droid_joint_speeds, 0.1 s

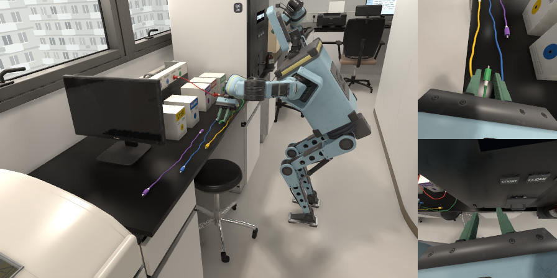R joints 169 59 -55 116 117 -114 57, 332 -274 1218, 63 17 -76, 24 -97 -2, 40. L joints 153 63 -121 126 67 -113 138, 450 441 866, 10 70 -71, 99 -14 0, 28. Torso joints 273. Base. Camera -77 1813 1504, 36 -81 -45, -92 -38 -6

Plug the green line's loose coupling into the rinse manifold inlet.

[0.00, 0.00, 0.00, 0.00, 0.00, 0.00, 0.00, 0.64, 0.02, 0.06, -0.02, 0.06, -0.08, 0.02, -0.10, 1.00, 0.000, 0.000, 0.000, 0.00]
